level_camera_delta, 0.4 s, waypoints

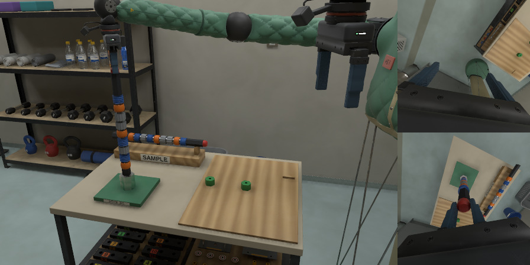R -303 221 1173, -1 100 0, -34 0 94, 29. L 246 160 588, 0 100 0, -7 0 100, 110. Base. Camera 1503, -1 37 93, 100 2 0

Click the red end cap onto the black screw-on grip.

R498500500500500500487 L499500500500500500500 B500500500
